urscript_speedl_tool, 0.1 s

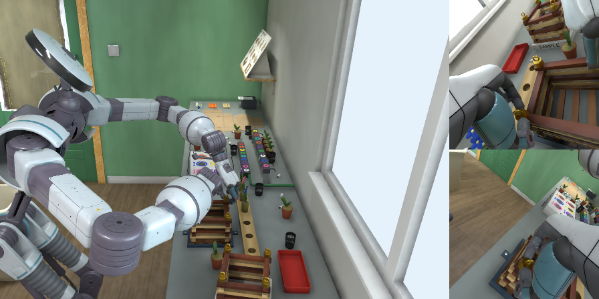R -85 859 1208, -1 100 -1, -24 1 97, 6, tips 24 39 132, 27 77 134, 9 54 86. L 38 859 1344, 1 100 1, -66 0 75, 6, tips 25 -39 132, 26 -77 135, 9 -54 86. Base. Camera 976, 1 42 91, 100 -3 0

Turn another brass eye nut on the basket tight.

speedl(in_tool([0.002, -0.005, -0.002, -0.01, -0.04, 1.31]), a=5) # right
rq_move(255) # right
set_thumb([0.000, 0.000, 0.000]) # right
set_index([0.000, 0.000, 0.000]) # right
set_middle([0.000, 0.001, -0.014]) # right
speedl(in_tool([0.002, -0.007, -0.002, 0.02, 0.00, 1.27]), a=5) # left
rq_move(255) # left
set_thumb([0.000, 0.000, 0.000]) # left
set_index([0.000, 0.000, 0.000]) # left
set_middle([0.000, 0.000, 0.000]) # left
set_base([0.000, 0.000, 0.00])
